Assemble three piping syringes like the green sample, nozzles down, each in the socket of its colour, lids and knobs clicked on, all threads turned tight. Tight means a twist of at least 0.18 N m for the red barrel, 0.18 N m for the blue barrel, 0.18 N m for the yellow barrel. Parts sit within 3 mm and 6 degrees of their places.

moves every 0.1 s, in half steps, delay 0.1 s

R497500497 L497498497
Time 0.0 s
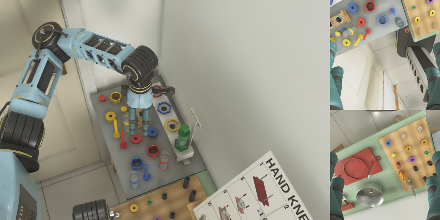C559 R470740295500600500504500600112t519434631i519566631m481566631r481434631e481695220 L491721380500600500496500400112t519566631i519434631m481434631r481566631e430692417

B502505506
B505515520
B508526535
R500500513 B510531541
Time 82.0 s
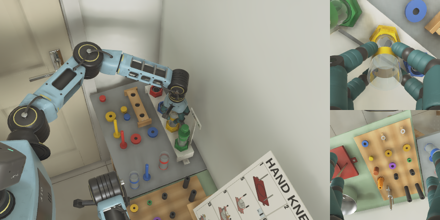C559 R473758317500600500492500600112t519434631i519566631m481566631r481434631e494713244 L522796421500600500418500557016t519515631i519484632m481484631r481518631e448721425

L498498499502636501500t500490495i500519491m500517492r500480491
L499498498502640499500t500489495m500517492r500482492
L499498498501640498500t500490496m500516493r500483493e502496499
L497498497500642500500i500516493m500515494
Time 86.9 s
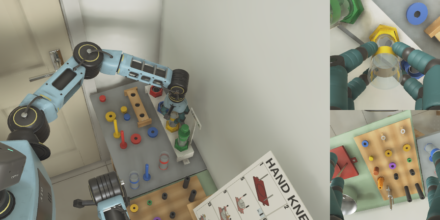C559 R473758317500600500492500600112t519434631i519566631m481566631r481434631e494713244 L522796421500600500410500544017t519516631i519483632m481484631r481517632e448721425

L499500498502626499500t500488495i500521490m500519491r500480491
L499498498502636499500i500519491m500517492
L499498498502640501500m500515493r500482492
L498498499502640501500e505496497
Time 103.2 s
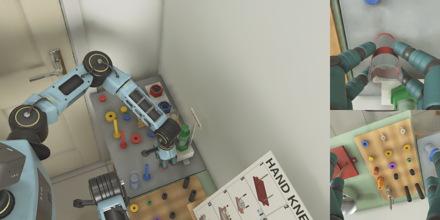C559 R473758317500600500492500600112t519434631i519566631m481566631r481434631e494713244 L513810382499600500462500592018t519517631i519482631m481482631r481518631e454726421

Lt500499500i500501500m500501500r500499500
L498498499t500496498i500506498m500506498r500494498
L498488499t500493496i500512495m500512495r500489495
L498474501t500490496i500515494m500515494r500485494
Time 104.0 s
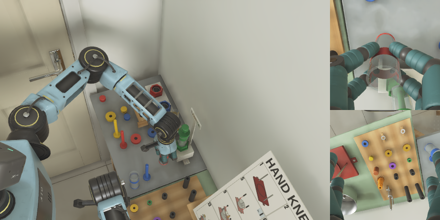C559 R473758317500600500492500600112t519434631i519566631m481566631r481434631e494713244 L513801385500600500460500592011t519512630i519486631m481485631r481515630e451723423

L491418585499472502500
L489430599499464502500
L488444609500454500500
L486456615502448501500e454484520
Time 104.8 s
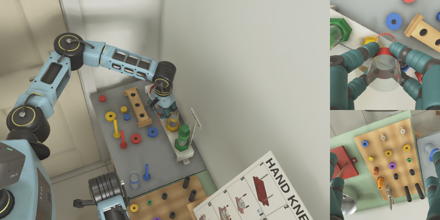C559 R473758317500600500492500600112t519434631i519566631m481566631r481434631e494713244 L509783421500600500419500559011t519513630i519486631m481485631r481515630e434717430

L486504623502440501500
L486508621502442501500
L486514617502448499500
L487518611502456499500
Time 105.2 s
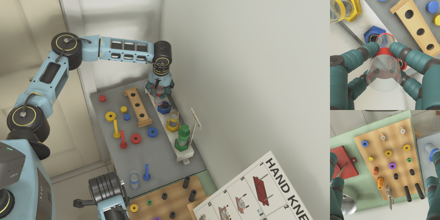C559 R473758317500600500492500600112t519434631i519566631m481566631r481434631e494713244 L507784443499600499404500526011t519513630i519486631m481485631r481515630e432718431

L488524597502466499500
L491526579502476499500
L493526552502484499500
L497524530
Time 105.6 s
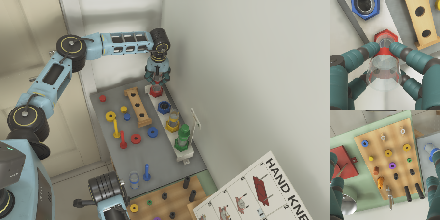C559 R473758317500600500492500600112t519434631i519566631m481566631r481434631e494713244 L505788460500600499400500506011t519513630i519486631m481485631r481515630e435719430

L496516513
hold
L498500499502500501500
hold
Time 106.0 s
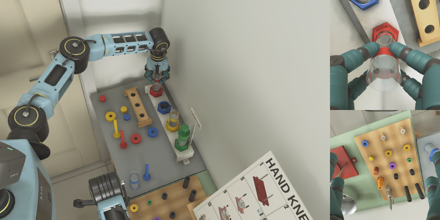C559 R473758317500600500492500600112t519434631i519566631m481566631r481434631e494713244 L505791463500600500400500504011t519513630i519486631m481485631r481515630e437720429

hold
hold
L497500497
L497502497
L497506497
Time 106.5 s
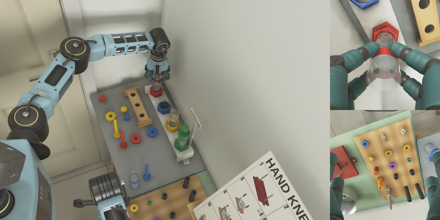C559 R473758317500600500492500600112t519434631i519566631m481566631r481434631e494713244 L505791463500600500400500504011t519513630i519486631m481485631r481515630e437720429

L497510497t500494498i500514494m500514494
L497510497
L499510498
L499508498
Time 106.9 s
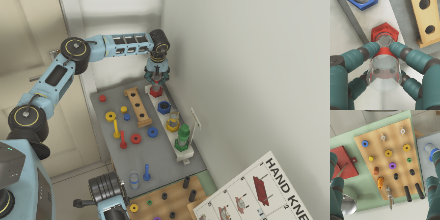C559 R473758317500600500492500600112t519434631i519566631m481566631r481434631e494713244 L505793463500600500400500504011t519513630i519486630m481485630r481515630e437721429

L499508498t499495498i500511495m500511495r500489495
L499508498t499496499i500509497m500509497r500491497
L497506497
Lr500490496
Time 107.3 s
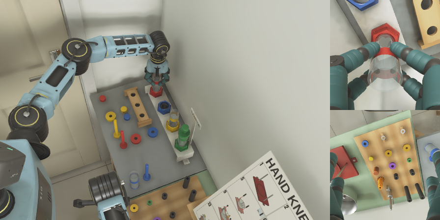C559 R473758317500600500492500600112t519434631i519566631m481566631r481434631e494713244 L505795463500600500400500504011t519513630i519486630m481485630r481515630e438722429

Lt500494498i500511496m500511496r500489496
L498498499t500493498i500513495m500513495r500487495
Lt500493497
hold
hold
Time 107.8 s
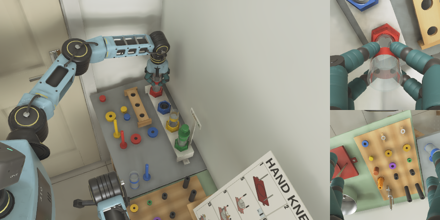C559 R473758317500600500492500600112t519434631i519566631m481566631r481434631e494713244 L505795463500600500400500504011t519513630i519486630m481486630r481515630e438722429

Lr500486495
hold
Li500514494m500514494r500486494
L497500497500534500500t499491496i500517492m500517492r500483492
L497500497500580500500t499490496m500518492r500482492
L497500497500618500500i500517492
L499500498500634500500
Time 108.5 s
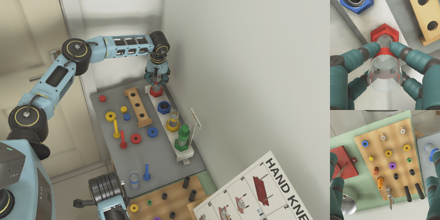C559 R473758317500600500492500600112t519434631i519566631m481566631r481434631e494713244 L505795463500600500403500523010t519512630i519487630m481486630r481514630e438722429

L499500498502638501500
L499498498502640501500
L499498498502640501500
L499500498500640500500
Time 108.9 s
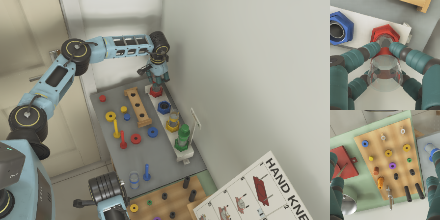C559 R473758317500600500492500600112t519434631i519566631m481566631r481434631e494713244 L505795462500600500450500587010t519512630i519487630m481486630r481514630e438722429

L499500498500640500500
L499498498502642501500
L496498499502642501500
L496500499502640501500e506496500
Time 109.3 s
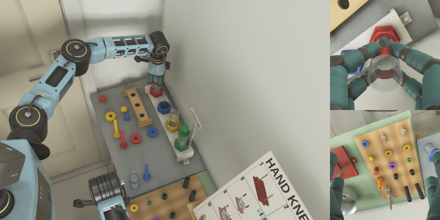C559 R473758317500600500492500600112t519434631i519566631m481566631r481434631e494713244 L505795462500600500533500594010t519512630i519487630m481486630r481514630e438723429

L499500498500640500500
L499498498502640501500
L499498498502640501500
L499500498502640501500
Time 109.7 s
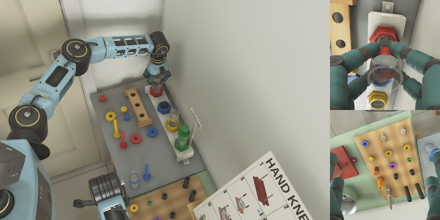C559 R473758317500600500492500600112t519434631i519566631m481566631r481434631e494713244 L505796462500600500593500537010t519512630i519487630m481486630r481514630e438722429

L497498497500608500500
L497498497500560500500
hold
Lt499494498i500513494m500513495r500486494
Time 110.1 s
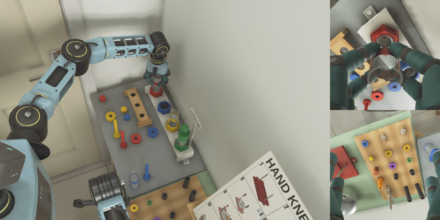C559 R473758317500600500492500600112t519434631i519566631m481566631r481434631e494713244 L505796462500600500596500472010t519512630i519487630m481486630r481514630e438722429

Lt499495499i500511495m501511496r500488495
Lt499495499i500510496m500510496r500489496
Lt500497499i500505498m500505498r500495498
Lt500500499i500499500m500499500r500500499
L498500499t500502499i500498500m500498500r500502500
L498500499500496500500t500504500i500496500m500496500r500504500
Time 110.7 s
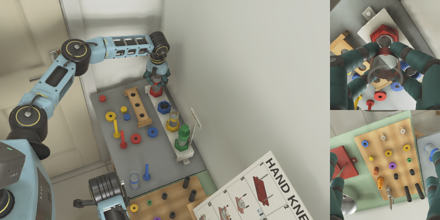C559 R473758317500600500492500600112t519434631i519566631m481566631r481434631e494713244 L505796462500600500595500470012t519514630i519485630m481485630r481516630e437722429

L499498498500464500500r500503500
L499498498500416500500
L499498498501378498500t500501500r500500499
L497498497501362498500t500502500i500499500m500499500r500501500
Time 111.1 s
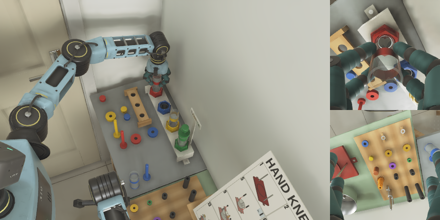C559 R473758317500600500492500600112t519434631i519566631m481566631r481434631e494713244 L505796463500600500600500490019t519517630i519482630m481482630r481519630e438723429

L497498497500356500500
L497496497500356500500i500499500
L499496498500356500500t499501501m500499501r500501501
L499498498501356498500t499501501i500499501e504494499
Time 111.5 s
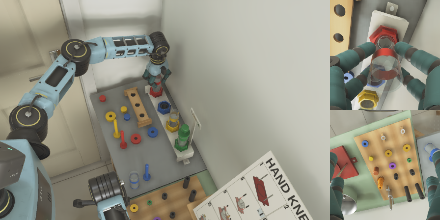C559 R473758317500600500492500600112t519434631i519566631m481566631r481434631e494713244 L505796463500600500573500569022t519519630i519481630m481481630r481520630e437723429

L499498498499354498500
L497498497499354498500t500501500m500499500
L497498497498354499500i500499500
L497498497498356499500
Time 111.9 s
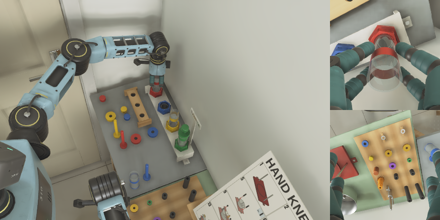C559 R473758317500600500492500600112t519434631i519566631m481566631r481434631e494713244 L505796463500600500493500600024t518520631i519480631m481480631r481521631e437722429

L499498498500356500500
L499498498500356500500
L499496498500354500500
L497496497499356498500
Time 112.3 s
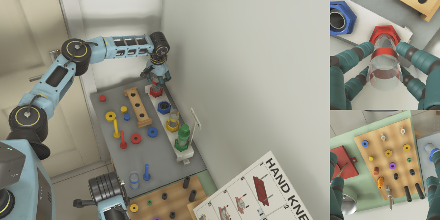C559 R473758317500600500492500600112t519434631i519566631m481566631r481434631e494713244 L505796463500600500419500559026t519521631i519479631m481479631r481521631e438722429

L497498497501390498500
L496498499500438500500
L498498499500476500500
hold
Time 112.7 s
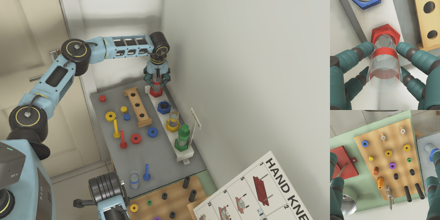C559 R473758317500600500492500600112t519434631i519566631m481566631r481434631e494713244 L505796463500600500400500494026t519521631i519479631m481479631r481521631e438722429

hold
L497496497500502500500t500498500i500502500m500502500r500498500
Lt500495500i500505500m500505500r500495500
L497496497500504500500t500495500
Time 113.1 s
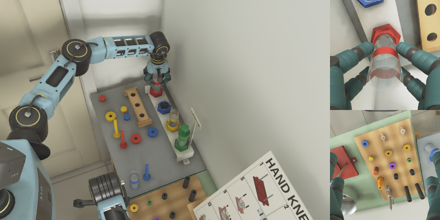C559 R473758317500600500492500600112t519434631i519566631m481566631r481434631e494713244 L505796463500600500400500491025t519520631i519479631m481479631r481520631e438723429

L499498498500512500500t500495500i500505500m500505500r500495500
L499498498500550500500t500499500i500501500m500505500r500495500
L499498498500596500500m500505500r500495500
L497498497500628500500t500496499i500506498m500504499r500496499e502496499
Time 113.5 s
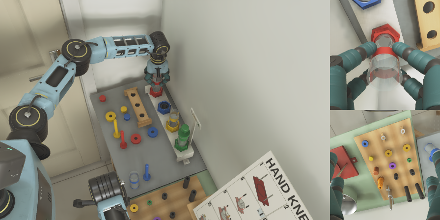C559 R473758317500600500492500600112t519434631i519566631m481566631r481434631e494713244 L505796463500600500400500502018t519516631i519482632m481484631r481516631e438723429

L497498497500640500500t500491497i500514495m500510495r500489495
L497498497502644501500t500487494i500521491m500517491r500482491
L497498497502646501500t500487494i500521491m500518491r500482491
L499498498500646500500
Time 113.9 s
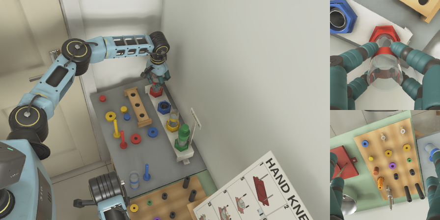C559 R473758317500600500492500600112t519434631i519566631m481566631r481434631e494713244 L505796463500600500432500573013t519514631i519485631m481487630r481513631e438722429

L497498497500646500500t499489496i500519492m500516493
L499498498502644501500
L499498498502644501500
L499498498502644501500
